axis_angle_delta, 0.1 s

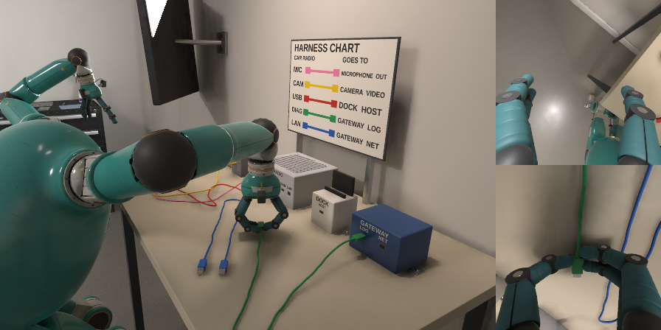R 358 -454 15, -1 0 -100, -75 66 0, 9, tips 0 -15 129, 12 9 130, -12 12 131. L 340 419 165, 24 9 -97, 33 -94 0, 126, tips 0 75 145, 12 -74 147, -12 -74 147. Base. Camera -184 -991 432, 65 69 -31, 73 -68 0

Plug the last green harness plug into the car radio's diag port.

right position: 0.0 0.0 1.7; gripper: 0.0; thumb: 0.0 0.4 -0.2; index: 0.0 -0.2 -0.1; middle: 0.0 -0.5 -0.2
base: 0.0 0.0 0.0
